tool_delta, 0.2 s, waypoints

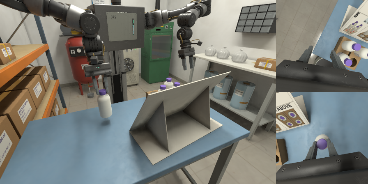R -165 266 539, 15 95 -29, -88 0 -47, 31. L 329 249 845, 19 95 -25, -80 0 -60, 60. Base. Camera 1294, 0 45 89, 100 1 0

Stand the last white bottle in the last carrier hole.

R497455466503500488469 L500499500500500500500 B500500500
